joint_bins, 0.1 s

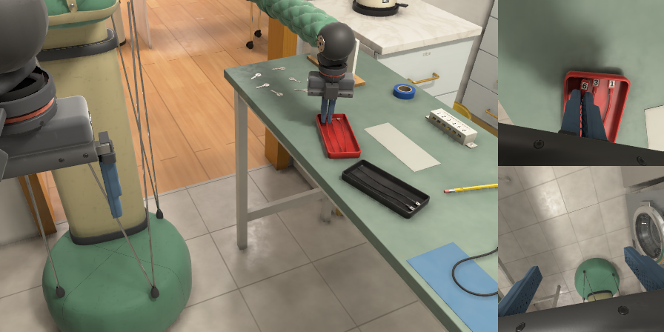R joints 77 23 -76 88 78 -98 62, 839 2 332, 0 0 -100, 0 -100 0, 110. L joints -41 37 30 123 46 -92 155, 323 616 27, 0 0 -100, 42 91 0, 4. Torso joints 851. Camera 1226 72 660, -75 27 -61, 34 94 0

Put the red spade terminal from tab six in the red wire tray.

128 128 128 128 128 128 128 255 128 129 127 128 127 127 129 44 128
